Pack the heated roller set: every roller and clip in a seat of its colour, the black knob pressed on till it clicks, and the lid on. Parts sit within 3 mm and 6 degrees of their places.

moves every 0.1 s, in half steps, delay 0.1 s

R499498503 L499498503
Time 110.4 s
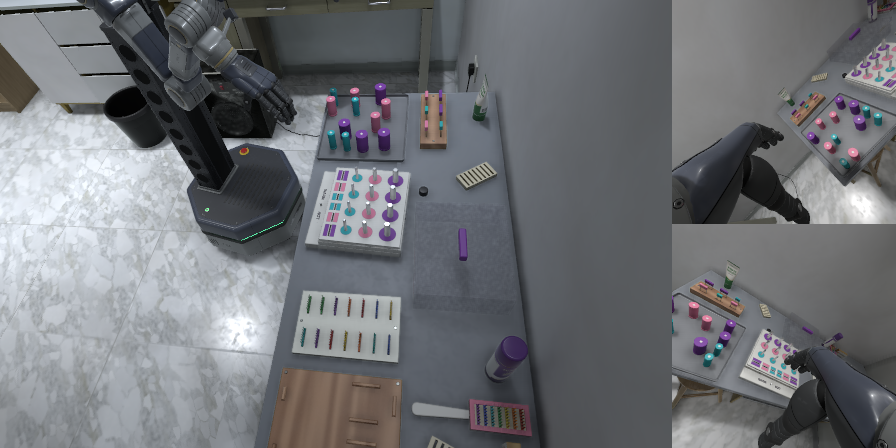C556 R442654438500600500594500465096t515488623i521606624m504606625r487607622l472604602e380662477 L469642535500600500406500535096t515512623i521394624m504394625r487393622l472396602e389640534

B501498501
B505492503
L498500501 B511485506
R499502496 B516477509
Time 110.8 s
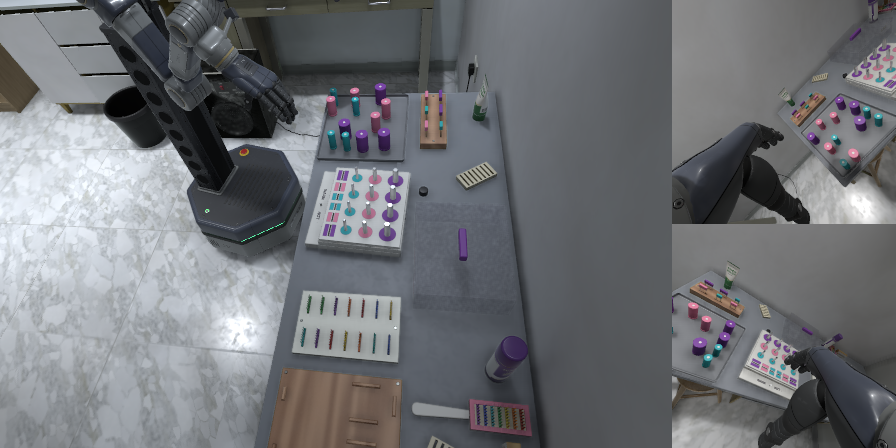C556 R443654437500600500594500466096t515488623i521606624m504606625r487607622l472604602e381662476 L470642535500600500406500534096t515512623i521394624m504394625r487393622l472396602e389640533

B521470512
B525464514
B529459517
B532454519
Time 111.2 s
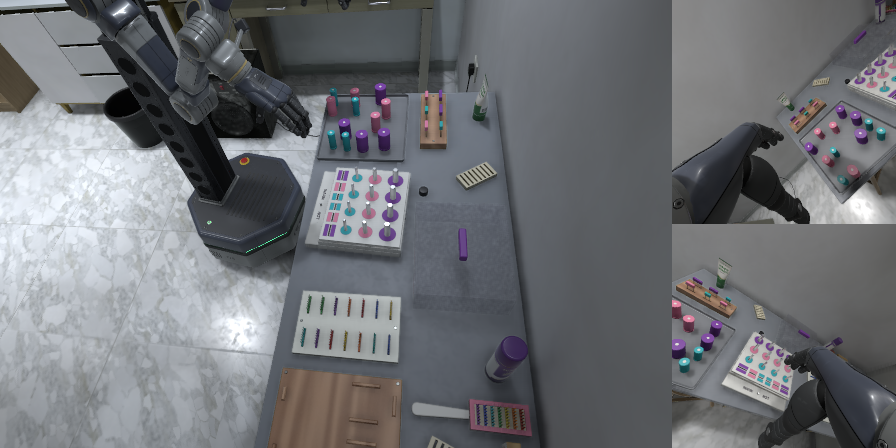C556 R452654424500600500595500470096t515488623i521606624m504606625r487607622l472604602e388662462 L475642522500600500405500531096t515512623i521394624m504394625r487393622l472396602e394640519

B535451520
B537448521
B539446522
B539444523
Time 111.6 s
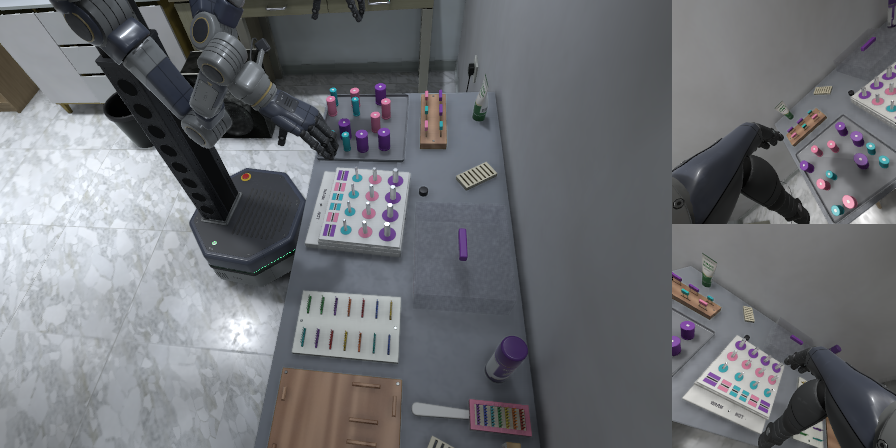C556 R468654404500600500597500476096t515488623i521606624m504606625r487607622l472604602e400662439 L484642504500600500403500524096t515512623i521394624m504394625r487393622l472396602e403640497

B539444523
B539446522
B537448521
B535451520
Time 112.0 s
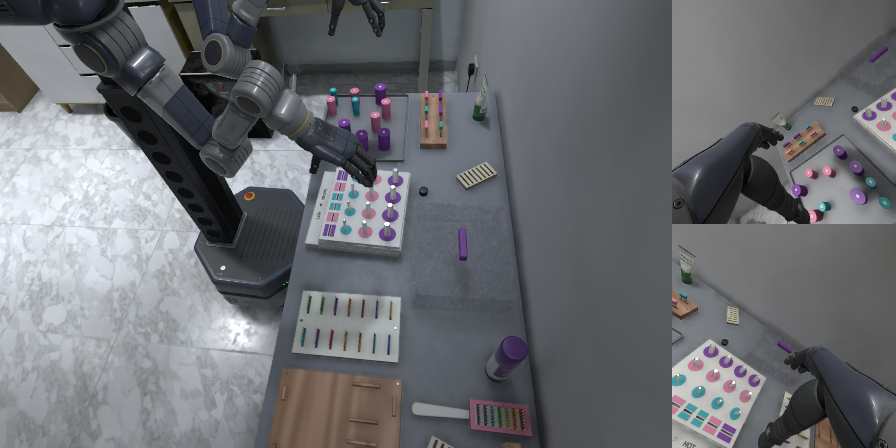C556 R486655384500600500598500483096t515488623i521606624m504606625r487607622l472604602e417662414 L495642484500600500402500518096t515512623i521394624m504394625r487393622l472396602e415640472

B532455519
B529459517
B524465514
B520471511
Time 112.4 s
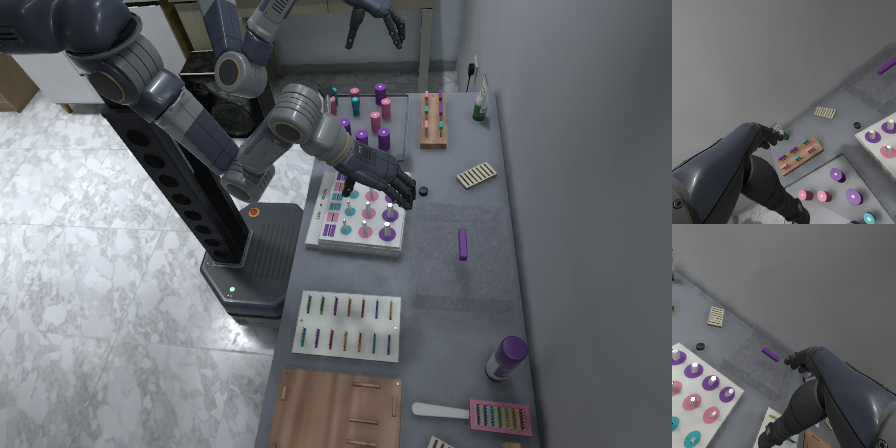C556 R502655369500600500599500488096t515488623i521606624m504606625r487607622l472604602e431662395 L506642470500600500401500512096t515512623i521394624m504394625r487393622l472396602e427640452

B515478509
R496496506 B510485506
B505493503
hold
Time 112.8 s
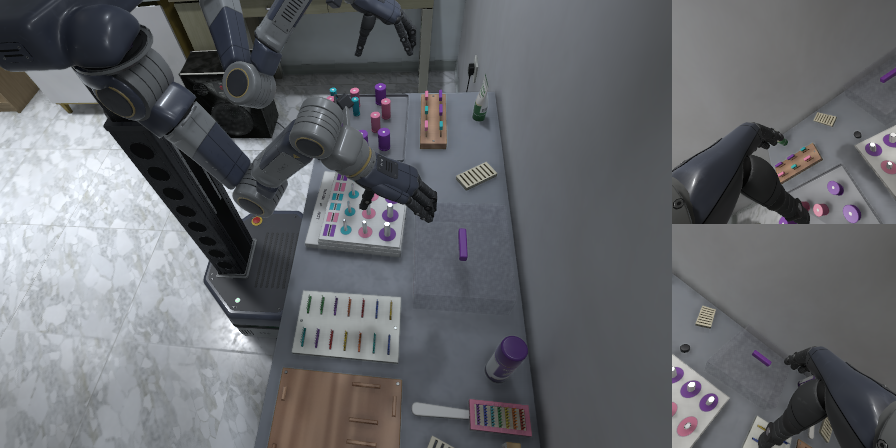C556 R509655362500600500600500490096t515488623i521606624m504606625r487607622l472604602e439662385 L510642463500600500400500510096t515512623i521394624m504394625r487393622l472396602e433640442

hold
hold
hold
hold
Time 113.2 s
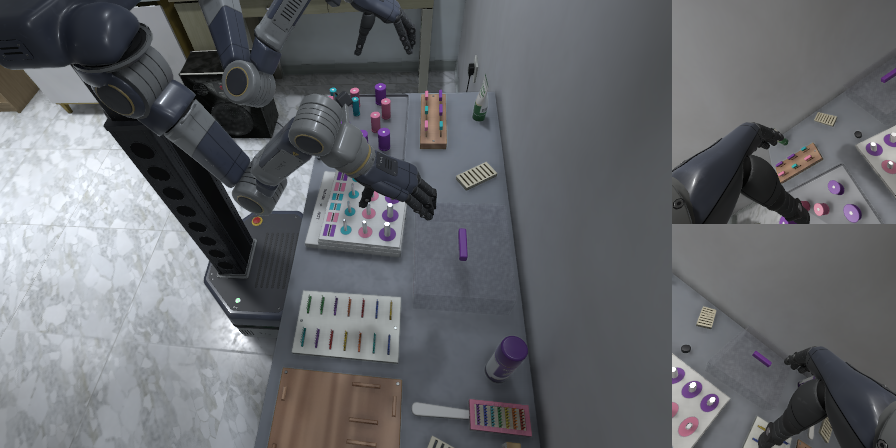C556 R508654363500600500600500491096t515488623i521606624m504606625r487607622l472604602e439662385 L510642465500600500400500510096t515512623i521394624m504394625r487393622l472396602e433640442

hold
hold
hold
E503500
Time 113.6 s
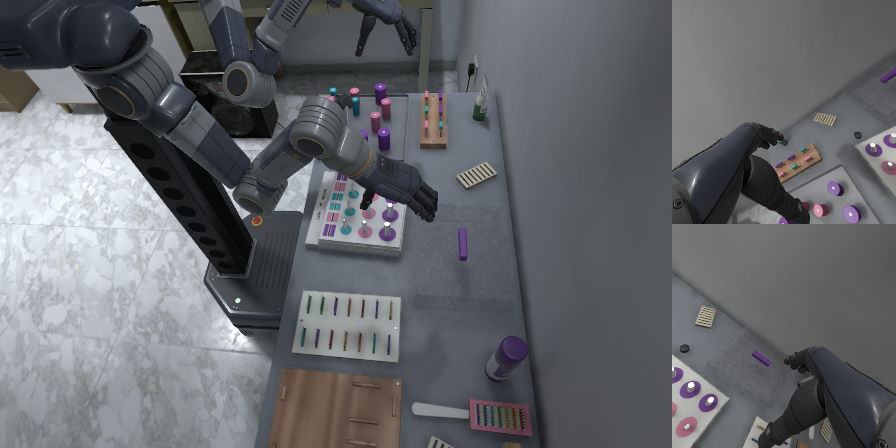C556 R509654363500600500600500491096t515488623i521606624m504606625r487607622l472604602e439662385 L510642464500600500400500510096t515512623i521394624m504394625r487393622l472396602e433640442

E521500
E548500
E571500
E575500
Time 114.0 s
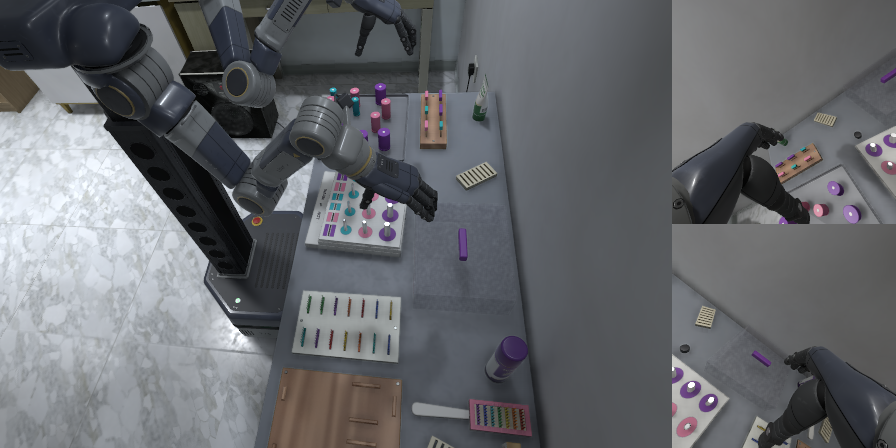C556 R509654363500600500600500491096t515488623i521606624m504606625r487607622l472604602e439662385 L510642464500600500400500510096t515512623i521394624m504394625r487393622l472396602e433640442

E556500
hold
hold
hold
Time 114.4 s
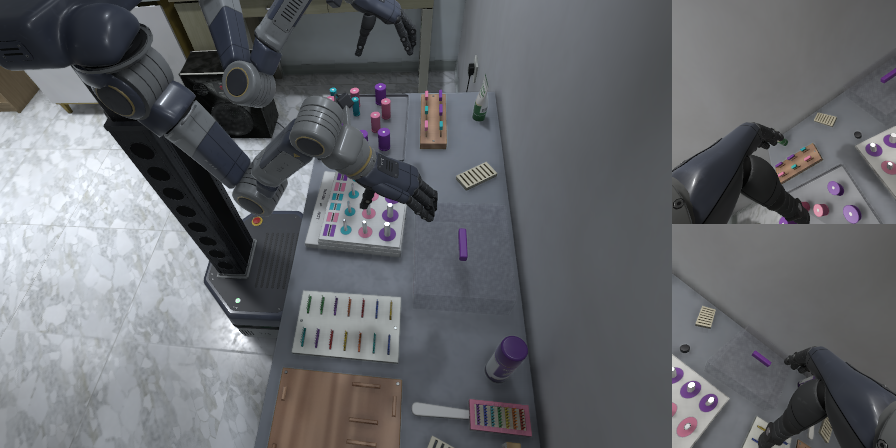C556 R509654363500600500600500491096t515488623i521606624m504606625r487607622l472604602e439662385 L510642464500600500400500510096t515512623i521394624m504394625r487393622l472396602e433640442

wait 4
Lm500503500
Li498500500m500520498r500513502l500503502
Li496500500m500547483r500546492l502524507
Li495500500m502556459r502561468l506556494
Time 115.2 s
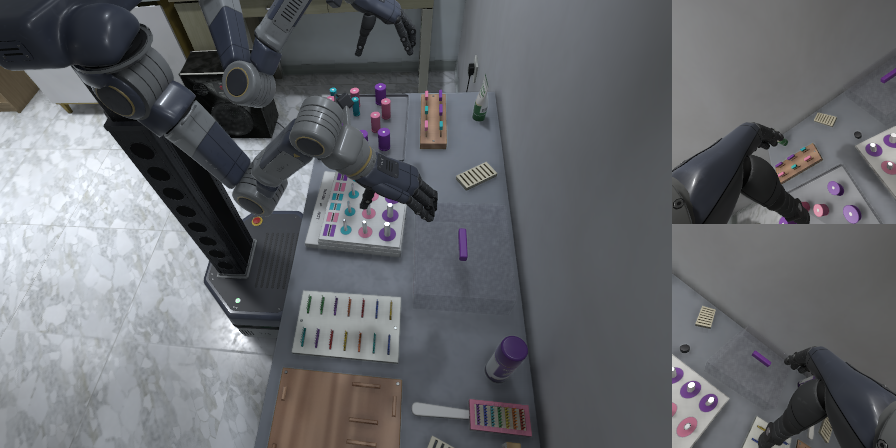C556 R509654363500600500600500491096t515488623i521606624m504606625r487607622l472604602e439662385 L510642464500600500400500510096t515512623i521394624m504400625r488396622l472396603e433640442

Lm502540454r503550450l507561465
Li498500500m502516467r502522454l505538452
Lr501505475
Lm500501495r500500491l500499486
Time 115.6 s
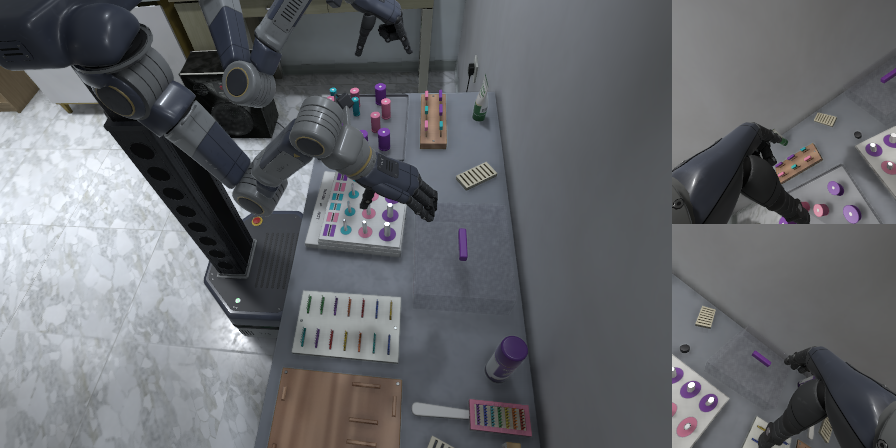C556 R509654363500600500600500491096t515488623i521606624m504606625r487607622l472604602e439662385 L510642464500600500400500510071t515512623i516396624m506456579r490460576l479462575e433640442

Lm500500498r500499497l500500496
Rm500497500 Lm500500499r500500498l500500498
Ri498500500m500480498r500487501l500497502 Lr500500499
Ri496500500m501453483r500460494l502476507
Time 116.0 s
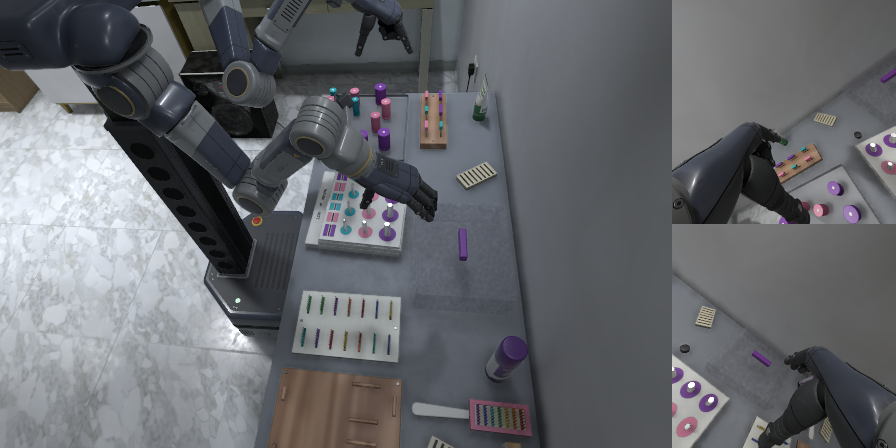C556 R509654363500600500600500491096t515488623i521606624m504604625r487606622l472604602e439662385 L510642464500600500400500510072t515512623i516395624m506456574r490460566l478461560e433640442

Ri495500500m502444459r502439468l506444494
Rm502460454r503449451l507439465
Ri498500500m501484467r502475452l504461454
Rm501497486r501495473l502490464
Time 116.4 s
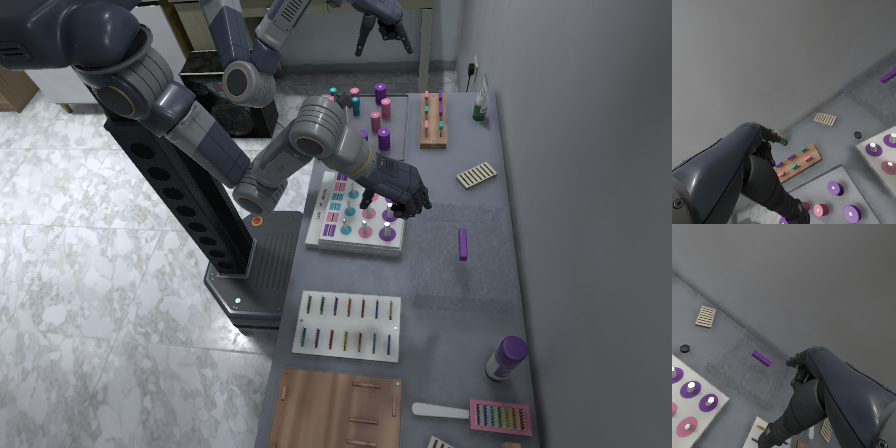C556 R509654363500600500600500491072t515488623i516604624m506545583r490542584l478541585e439662385 L510642464500600500400500510072t515512623i516395624m506456574r490460566l478461560e433640442

Rl500500488
Rl501500498
Rm500500499l501500498 L500498502
Rl501500498 L510494502500500496500
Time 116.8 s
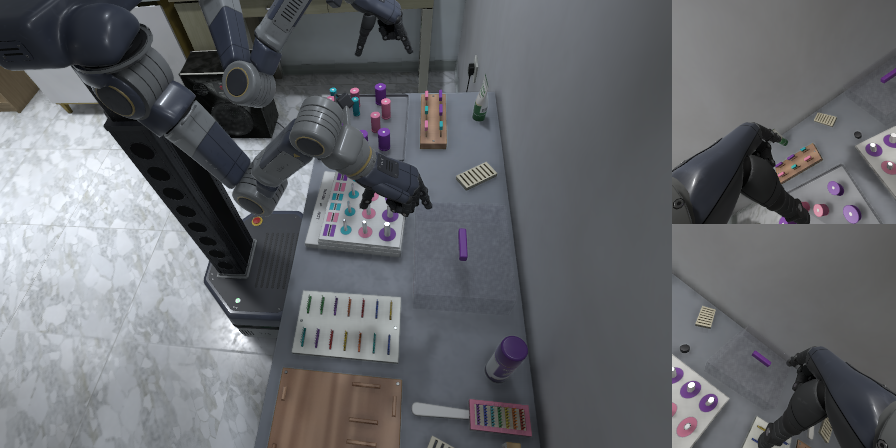C556 R509654363500600500600500491072t515488623i516605624m506544575r490540566l479538563e439662385 L510642464500600500400500510072t515512623i516395624m506456574r490460566l478461560e433640442

L524486505502498490500e518510514
Rl500500499 L538480505502498486500e529520527
L548476505502500482500e537524537
L558476505505500480500e541526545
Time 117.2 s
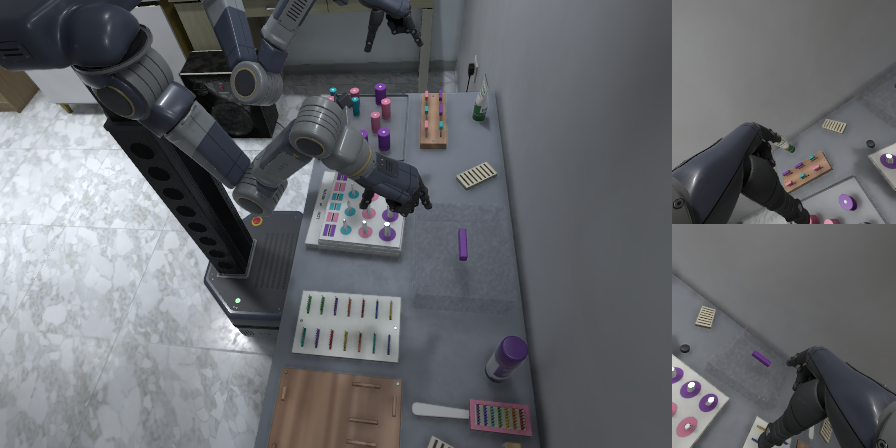C556 R509654363500600500600500491072t515488623i516605624m506544574r490540566l479538561e439662385 L517639464508600502401507509072t515512623i516395624m506456574r490460566l478461560e437642445

Rl500501499 L562480504505500480500e543530553
L562488500505500480500e542532563
L562502498504502484500e538534573
L558520497504504488500e534534579
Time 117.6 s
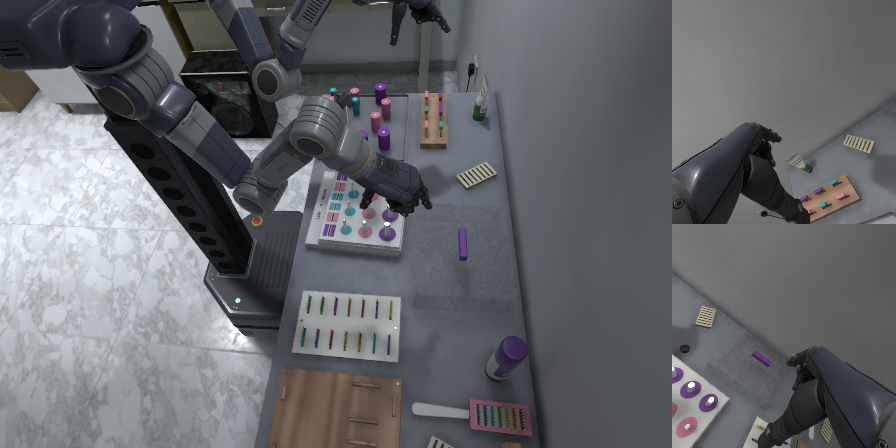C556 R509654363500600500600500491072t515488623i516605624m506544574r490540566l479539560e439662385 L532635464521597506403521510072t515512623i516394624m506456574r490460566l478461560e446648456

L550540499502504494500e526536583
L542562499500504500500e518534584
L532578503498504504500e508532582
L520592507496502510500e500528576
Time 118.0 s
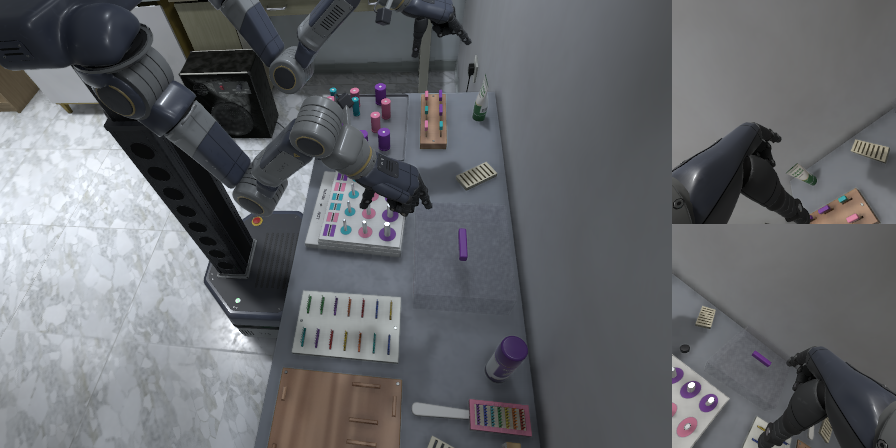C556 R509654363500600500600500491072t515488623i516605624m506544574r490540566l479539560e439662385 L543646464524597507403523513072t515512623i516394624m506456574r490460566l478461560e452655474

L510600508494500514500e494524570
L502600512494500514500e488520562
L494594514494498516500e487518554
L488582512494496514500e487514542
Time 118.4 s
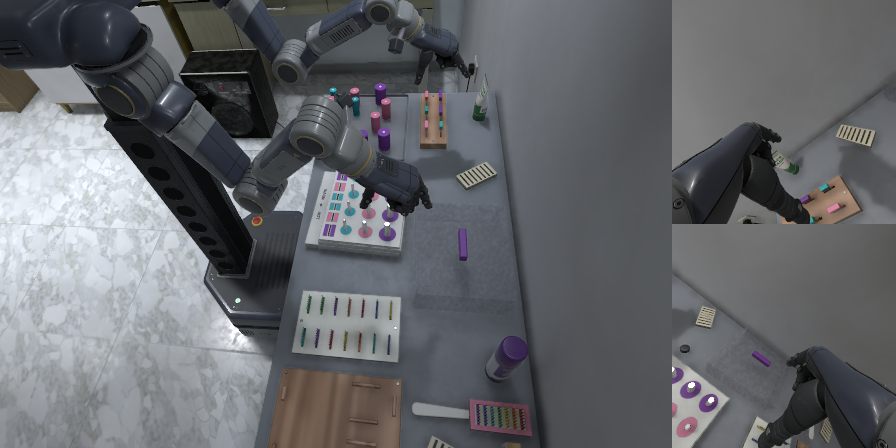C556 R509654363500600500600500491072t515488623i516605624m506544574r490540566l479539560e439662385 L545668466513599504402513512072t515512623i516394624m506456574r490460566l478461560e451661490

L486566510494496512500e487510532
L488546508494498510500e491506522
L492526506e496504512
hold
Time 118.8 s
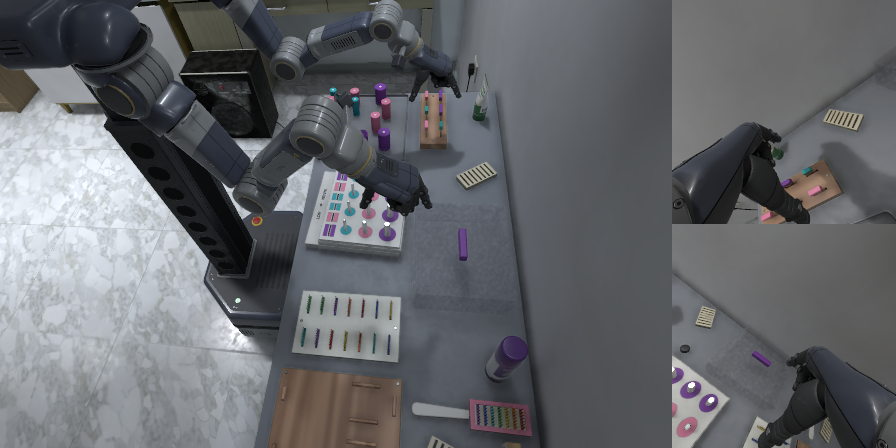C556 R509654363500600500600500491072t515488623i516605624m506544574r490540566l479539560e439662385 L542682467504600499401504509072t515512623i516394624m506456574r490460566l478461560e448663497

L498500502500500500500
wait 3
L498498500
L496496500
hold
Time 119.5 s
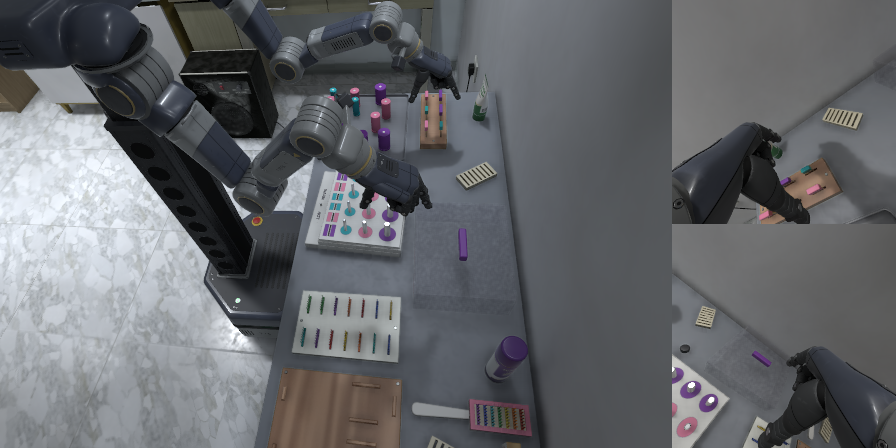C556 R509654363500600500600500491072t515488623i516605624m506544574r490540566l479539560e439662385 L542682468504600499401504509072t515512623i516394624m506456574r490460566l478461560e447664498

hold
hold
R488492486500498500500t500508501i500492501 L504512502t500492501i500508501
R477484467500496500500t500512501i500489501 L514530502t500488501i500511501
R459488441500494500500t500512501i500488501 L524556505t500488501i500512501
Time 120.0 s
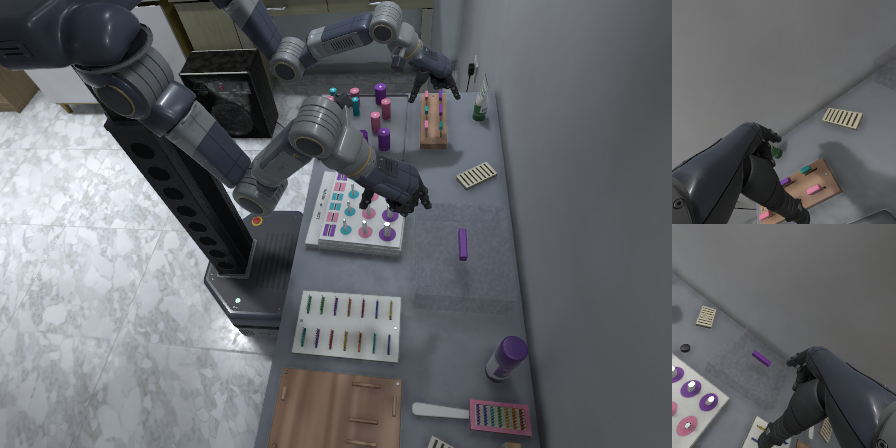C556 R508654362500600500600500491069t515489623i516603624m506544574r490540566l479539560e440661384 L542683468504600499401504509069t515511623i516397624m506456574r490460566l478461560e447664498

R446496421500490500500t500512500i500487500 L528574505t500488500i500513500
R440498410500488500500t500513500i500486500 L522568503t500487500i500514500
R438498410500488500500t500513500i500487500 L512548502t500487500i500513500
R438498410500490500500t500513500i500487500 L504524502t500487500i500513500
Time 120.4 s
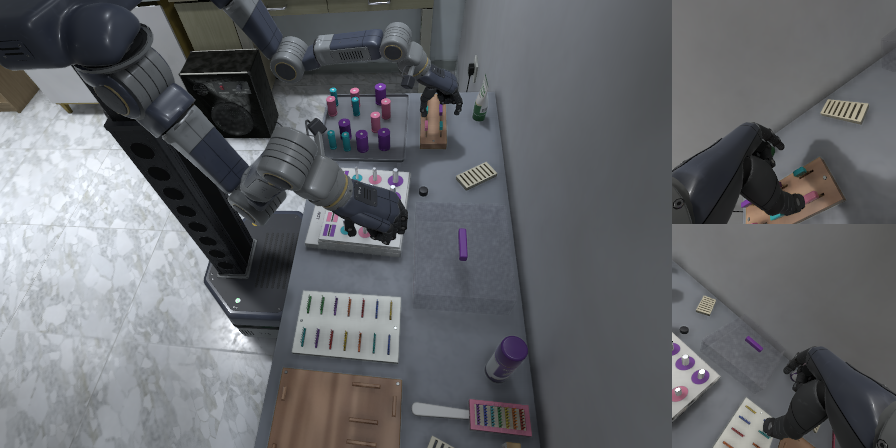C556 R498652346500600500600500498044t515506624i516586625m506544574r490540566l479539560e439660377 L548697468504600499401504510044t515494624i516414625m506456574r490460566l478461560e448664498

R442500416500490500500t500511500i500488500 Lt500489500i500512500
R458506439500492500500t500509500i500495500 Lt500491500i500512500
R473512463t500507500i500496500 Lt500491500i500511500
R488508484498498500500t500502499i500495499 Lt500491500i499504500
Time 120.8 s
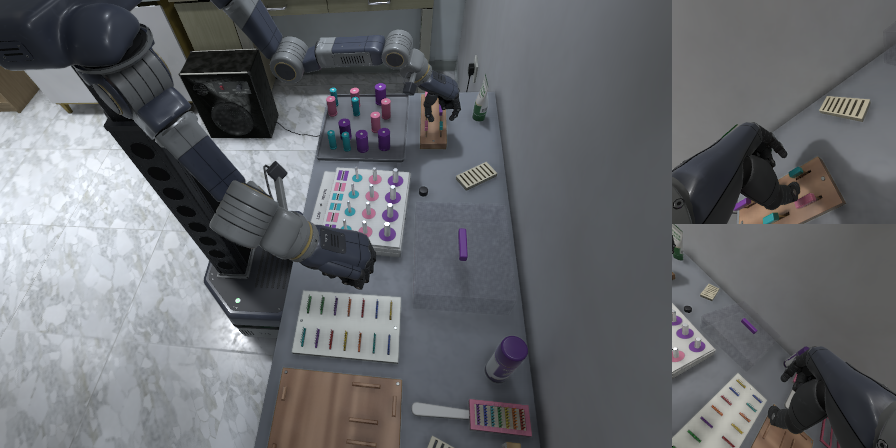C556 R486653328500600501600500505023t515520624i516572625m506544574r490540566l479539560e437658368 L549700468504600499401504509022t515480624i516429625m506456574r490460566l478461560e448664498

R496502498t501516496i502479495m500500498r500500497l500500498 Lt500491500i500504500
Rt500504499i500496499m500499500r500500499l501500500 L498500502t500491498i501511497m500500499r500500499l501500499
Rt502518496i502486496m500500498r500500498l500500498 Lt500498500i500503500m500500501r500499500l501500500
R498498502t499493502i498511503m500500501r500500502l500500501 Lt501491497i501509497m500500499r500500499l501500499
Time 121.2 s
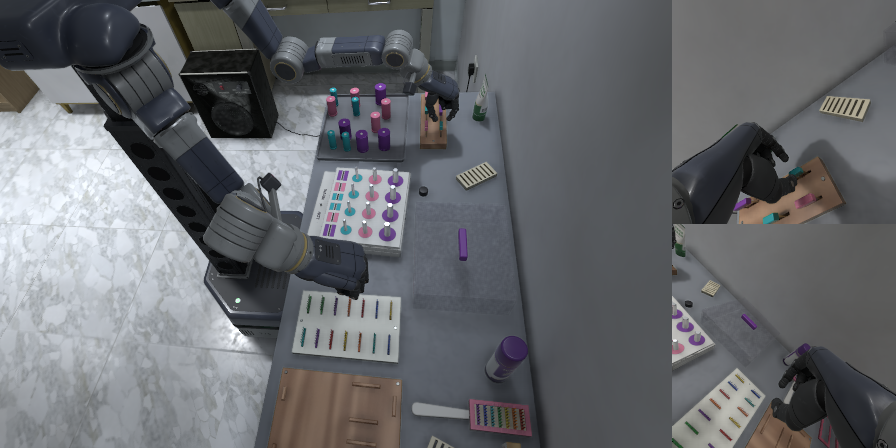C556 R485655326500600500600500507005t516531622i517558623m506544573r490540564l479539559e436658367 L549700468504600499401504509008t515470624i516437625m506456574r490460566l478461560e448664498

Rl500500501 Lt502478492i503518492m500500497r500500497l500500498
Lt500497499i500502499m500500499r500501500l500499500
R496496504 Lt501494498i501505498m500500498r500500499l500500499
Lt499510503i498489504m500500502r500500502l500500502
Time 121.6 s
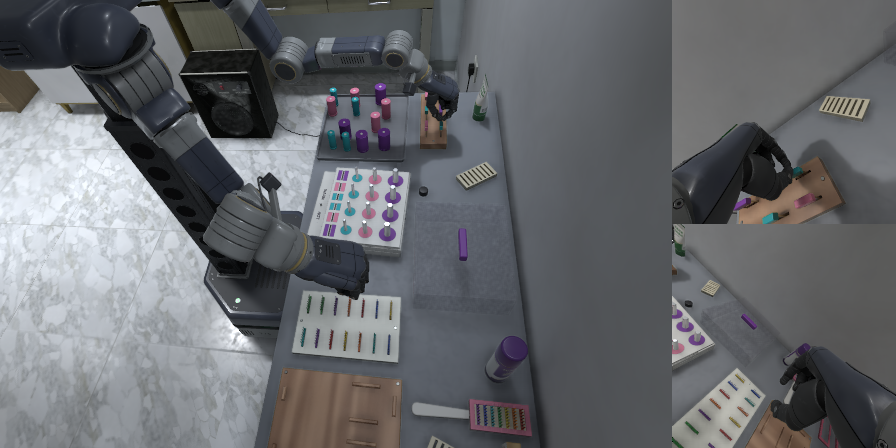C556 R485655326500600500600500506015t515526624i515568625m506544574r490540566l479539560e436658367 L549700468504600499401504509000t516459621i517448621m506456572r490460564l479461558e448664498

Lm500500502
Ll500500501
hold
L500502502
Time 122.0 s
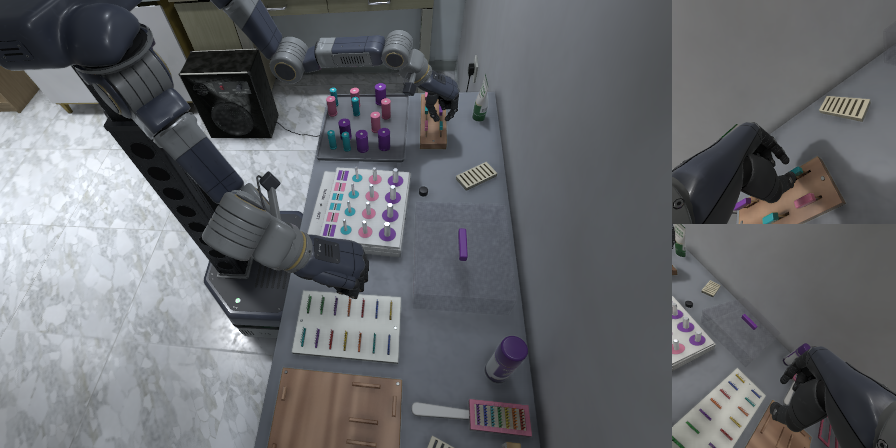C556 R484654326500600500600500506017t515524624i515569626m506544574r490540566l479539560e436658367 L549700468504600499401504509006t515468624i515438625m506456574r490460566l478461560e448664498

L500510502
L498518502
L498524502
L498520502
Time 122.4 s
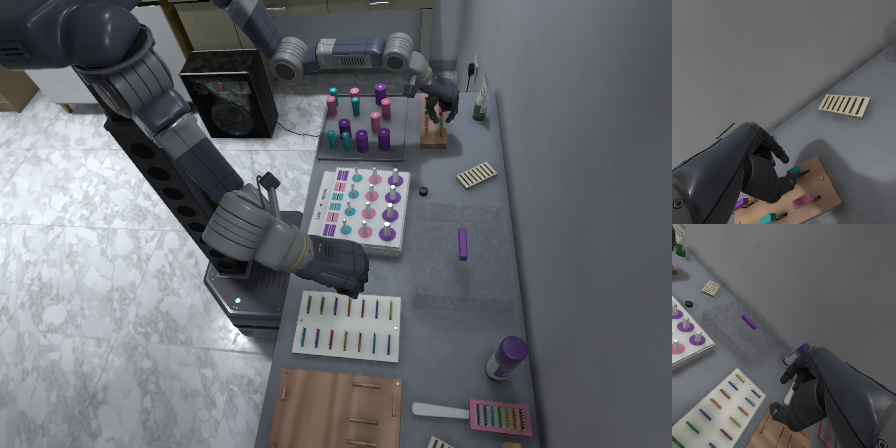C556 R484654326500600500600500506017t515524624i515569626m506544574r490540566l479539560e436658367 L549703468504600499401504509007t515469624i515438625m506456574r490460566l478461560e447664498

L498512502
L498504502
hold
L498500502
